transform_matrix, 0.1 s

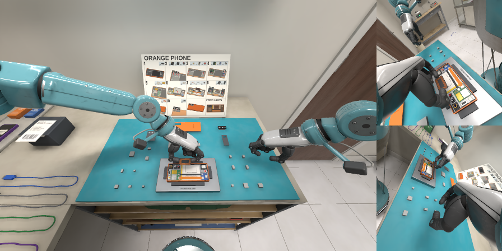R 384 -244 96, 0 0 -100, 42 91 0, 13, tips 18 27 106, 17 67 108, 6 43 74. L 385 10 65, -19 2 -98, 0 100 2, 22, tips 16 -21 107, 17 -71 108, 6 -44 67. Base. Head 0 46. Camera 167 0 467, 70 0 -72, 0 -100 0
right matrix: -0.909 0.418 0.002 0.384 0.418 0.909 0.003 -0.244 0.000 0.004 -1.000 0.096; gripper: 0.013; thumb: 0.018 0.027 0.106; index: 0.017 0.067 0.108; middle: 0.006 0.043 0.074
left matrix: -0.981 0.000 -0.193 0.385 -0.003 1.000 0.015 0.010 0.193 0.016 -0.981 0.065; gripper: 0.022; thumb: 0.016 -0.021 0.107; index: 0.017 -0.071 0.108; middle: 0.006 -0.044 0.067
base: 0.000 0.000 0.000
head: 0.000 0.800

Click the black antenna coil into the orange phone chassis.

right matrix: -0.909 0.418 0.002 0.384 0.418 0.909 0.004 -0.244 0.000 0.004 -1.000 0.096
left matrix: -0.981 -0.009 -0.192 0.378 -0.010 1.000 0.006 -0.008 0.192 0.007 -0.981 0.043; gripper: 0.018; thumb: 0.017 -0.023 0.106; index: 0.018 -0.067 0.107
